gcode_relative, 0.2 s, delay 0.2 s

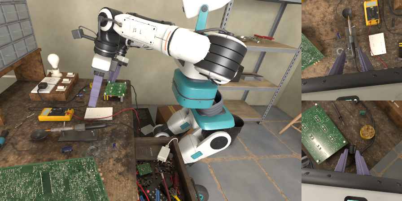R 502 -155 28, 30 29 -91, 68 -73 0, 25. L 506 307 174, 26 0 -96, 4 -100 0, 42. Base. Camera 384 824 486, -12 -85 -51, -99 9 9

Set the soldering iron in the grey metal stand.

T1 G91 G1 X0.1 Y0.3 Z-0.7 A0.0 B0.0 C0.0 S14.9
